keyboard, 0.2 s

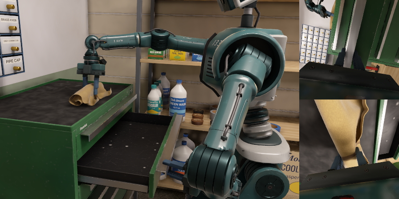R -248 269 1077, -2 99 -17, 98 -1 -21, 36. L 72 443 763, -86 0 51, 0 100 0, 24. Base. Camera 1265, 1 26 96, 100 -3 0

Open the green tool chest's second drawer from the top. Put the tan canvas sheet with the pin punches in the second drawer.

R> r2 w1 x10 L> x24
